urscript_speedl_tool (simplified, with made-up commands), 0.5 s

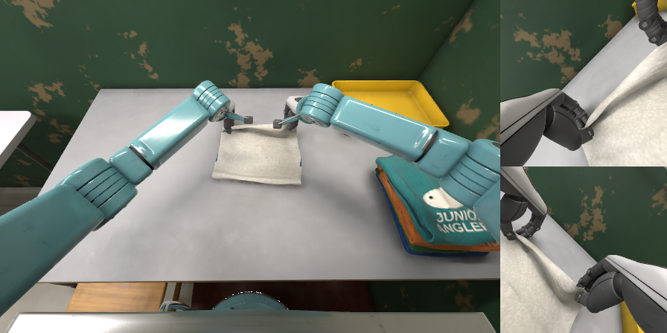R 120 482 471, -2 99 11, -6 -11 99, 0, tips 14 43 122, 22 55 125, 5 56 124. L -67 519 495, 0 100 0, -5 0 -100, 7, tips 16 -38 122, 20 -59 123, 4 -62 123. Base. Head 0 56. Camera 532, 0 83 56, 100 0 0

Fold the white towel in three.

right: speedl(in_tool([0.000, 0.000, 0.000, 0.00, 0.00, 0.00]), a=5)
right: rq_move(255)
right: set_thumb([0.000, 0.000, 0.000])
right: set_index([0.000, 0.000, 0.000])
right: set_middle([0.000, 0.000, 0.000])
left: speedl(in_tool([-0.001, 0.007, 0.001, 0.00, 0.00, 0.00]), a=5)
left: rq_move(255)
left: set_thumb([0.002, -0.021, -0.006])
left: set_index([0.000, 0.014, -0.005])
left: set_middle([0.000, 0.010, -0.002])
set_base([0.000, 0.000, 0.000])
set_head([0.00, 0.00])
